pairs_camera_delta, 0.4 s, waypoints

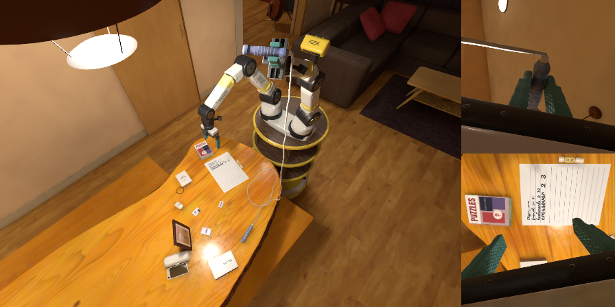R -123 -76 1432, 6 60 80, 71 53 -45, 110. L 113 -258 554, -28 25 -93, 9 -95 -28, 22. Camera 2104, -6 -61 -79

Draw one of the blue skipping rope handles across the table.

R: position x=+0 y=+0 z=+0 | L: position x=-115 y=+8 z=+60 rotation rx=-1.3 ry=+6.6 rz=+4.6 grip=-22
